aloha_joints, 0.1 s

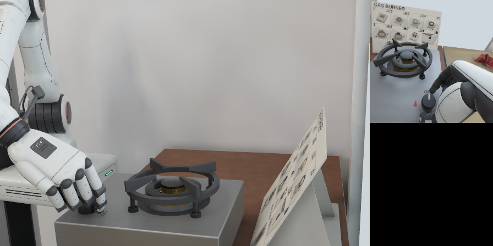R joints 66 16 108 26 73 -90, 407 -352 128, 3 43 -90, 98 -20 -7, 33, tips 22 29 176, 21 104 178, 9 63 98, -15 60 85, -31 57 78. Torso joints 439. Base. Camera 950 -1119 514, -36 90 -24, 93 36 -4
[1.145, 0.273, 1.885, 0.461, 1.277, -1.570, 0.25, 0.022, 0.029, 0.176, 0.021, 0.104, 0.178, 0.009, 0.063, 0.098, -0.015, 0.060, 0.085, -0.031, 0.057, 0.078, 0.439, 0.000, 0.000, 0.000]

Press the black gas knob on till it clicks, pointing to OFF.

[1.146, 0.267, 1.884, 0.456, 1.283, -1.566, 0.25, 0.022, 0.028, 0.176, 0.021, 0.104, 0.178, 0.009, 0.062, 0.104, -0.015, 0.058, 0.091, -0.030, 0.056, 0.083, 0.439, 0.000, 0.000, 0.000]
